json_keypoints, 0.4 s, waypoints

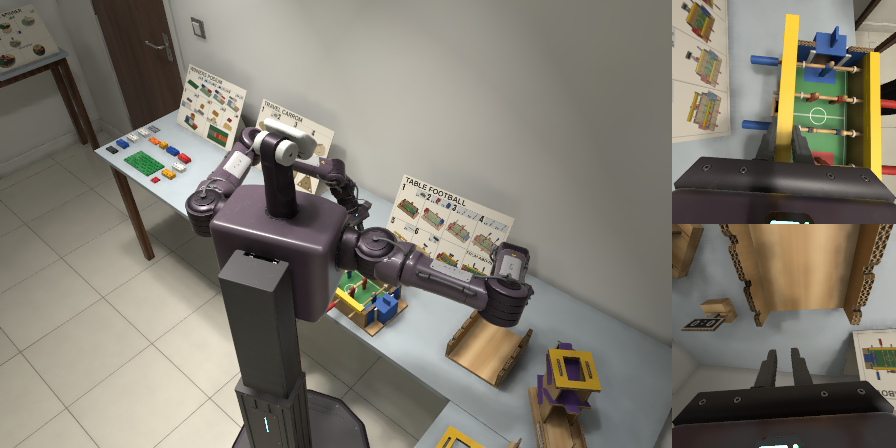R 388 -606 147, 26 -33 -91, 40 89 -21, 20. L 492 -68 149, -20 -38 -90, -90 43 1, 20. Base. Camera -767 -459 1446, 69 26 -68, 34 -94 -2
{"right": {"points": [356.8, -566.4, 255.5, 380.4, -623.5, 150.7, 396.2, -588.1, 142.5]}, "left": {"points": [515.9, -22.6, 257.1, 474.2, -59.2, 148.8, 510.3, -76.6, 148.2]}, "base": [0.0, 0.0, 0.000]}

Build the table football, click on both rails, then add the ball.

{"right": {"points": [345.9, -561.8, 261.9, 370.5, -619.3, 157.6, 386.5, -584.0, 149.4]}, "left": {"points": [505.5, -17.4, 262.7, 474.0, -59.0, 154.2, 492.1, -67.7, 154.1]}, "base": [-2.0, 1.6, -0.001]}
